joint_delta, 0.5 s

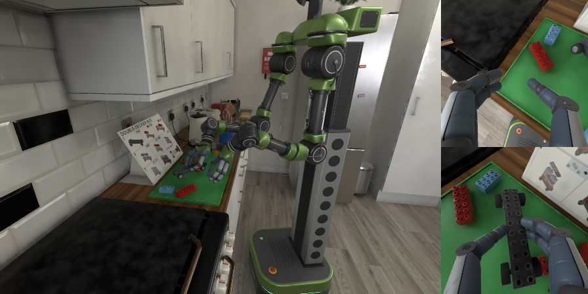R joints -26 17 86 36 -72 68, 629 99 983, 62 20 -76, 47 -87 16, 23, tips 0 -20 144, 12 19 145, -12 22 146. L joints 15 -8 123 37 -82 79, 528 281 1023, 58 22 -78, 24 -97 -9, 42, tips 0 31 145, 12 -29 147, -12 -29 147. Torso joints 729. Base. Camera 557 1092 1460, -8 -93 -35, -100 9 0

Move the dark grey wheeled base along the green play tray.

R423472499354643716485t500524490i500480492m500475491 L500500499500500500501t500500500i500500500m500500500 B500500500
